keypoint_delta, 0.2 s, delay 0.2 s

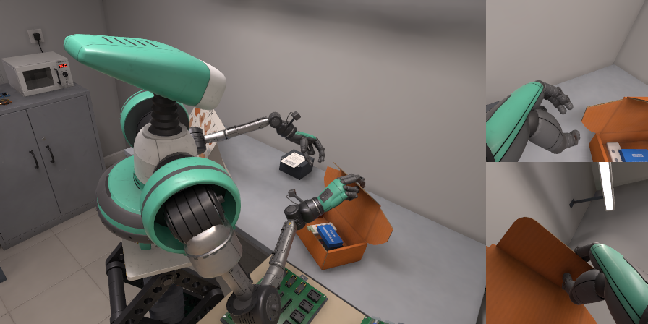R 400 607 815, 95 20 25, 19 -98 5, 10, tips 17 54 115, 22 86 126, 6 71 123, -10 40 61, -21 40 55. L 316 639 1040, 36 72 -59, -85 0 -52, 36, tips 15 -22 124, 24 -72 125, 6 -72 125, -10 -40 66, -21 -39 60. Base. Camera 843, 3 54 84, 100 -5 0

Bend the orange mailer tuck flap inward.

R495528500508463503499471501t500497502i500494500m500495499r500501497l500501497 L501500501495501497503501501t500500500i500501500m500500500r500500500l501500499 B500500500
